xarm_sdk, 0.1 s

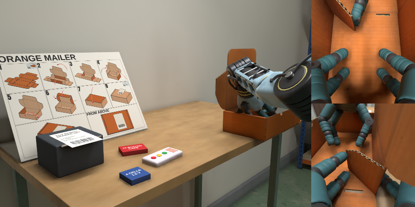R 443 -94 811, 9 95 -30, 100 -8 4, 48, tips 19 -32 131, 19 32 131, -19 31 131, -19 -31 131. L 411 -4 808, -8 -57 -82, -99 15 -1, 47, tips 19 32 131, 19 -31 130, -19 -32 131, -19 32 130. Base. Camera 120 947 1057, 60 -78 -19, -79 -61 -1
right.set_servo_cartesian([442.8, -94.2, 810.8, 172.2, -72.3, 92.7])
right.set_gripper_position(363)
right.move_thumb(19.0, -32.0, 131.2)
right.move_index(18.6, 31.9, 131.0)
right.move_middle(-18.6, 31.4, 130.9)
right.move_ring(-18.6, -31.3, 130.8)
left.set_servo_cartesian([410.8, -3.6, 807.6, -179.6, -35.1, -98.8])
left.set_gripper_position(359)
left.move_thumb(18.7, 32.1, 130.7)
left.move_index(18.6, -31.2, 130.5)
left.move_middle(-18.6, -31.6, 130.6)
left.move_ring(-18.6, 31.6, 130.2)
base.move(0.0, 0.0, 0.0)

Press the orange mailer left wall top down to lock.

right.set_servo_cartesian([446.7, -97.6, 819.6, 170.4, -71.7, 94.6])
right.set_gripper_position(346)
right.move_thumb(18.2, -31.6, 130.5)
right.move_index(18.6, 29.3, 130.7)
right.move_middle(-18.6, 31.8, 130.9)
right.move_ring(-18.6, -33.2, 130.8)
left.set_servo_cartesian([411.3, -3.1, 800.1, -179.8, -35.0, -98.7])
left.set_gripper_position(361)
left.move_thumb(18.7, 32.3, 130.7)
left.move_index(18.6, -31.5, 130.5)
left.move_middle(-18.6, -31.7, 131.4)
left.move_ring(-18.6, 32.5, 131.7)
